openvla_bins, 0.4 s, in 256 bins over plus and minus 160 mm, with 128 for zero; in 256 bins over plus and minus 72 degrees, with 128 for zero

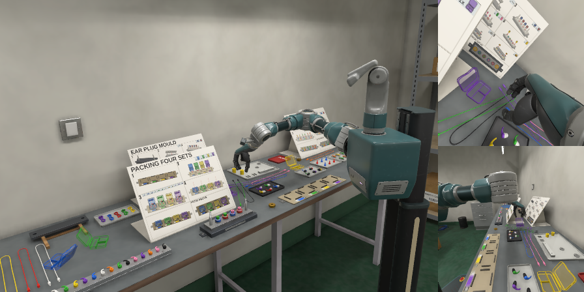R 114 110 1571, 3 96 28, -69 -18 70, 34, tips 15 22 125, 23 71 125, 6 72 125, -10 40 66, -21 39 60. Base. Camera 668, -5 -96 -27

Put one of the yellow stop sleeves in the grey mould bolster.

120 108 201 128 138 130 91 128 128 128 128 128 128 128 128 128 128 128 128 128 128 128 128 128 128
